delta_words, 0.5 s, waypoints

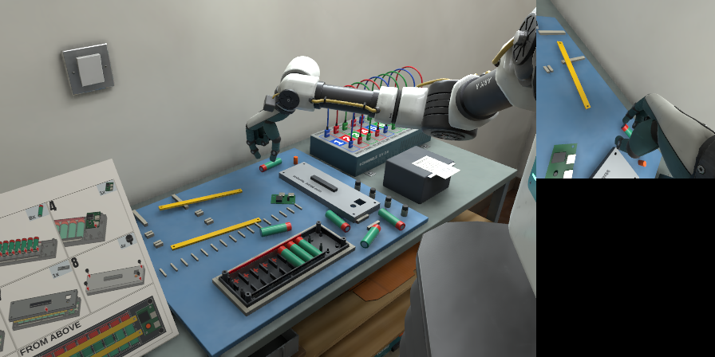R -13 515 973, 9 100 -5, -84 10 53, 15, tips 15 26 124, 15 68 125, 6 43 74, -10 41 66, -22 39 60. Base. Camera 595, -1 51 86, 100 1 0

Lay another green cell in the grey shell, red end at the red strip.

R right 13 down 11 away 57 tipaway 3 cw 13 tipleft 5 open 1t500499500i499500499m500500500r500500499l500500500 B500500500
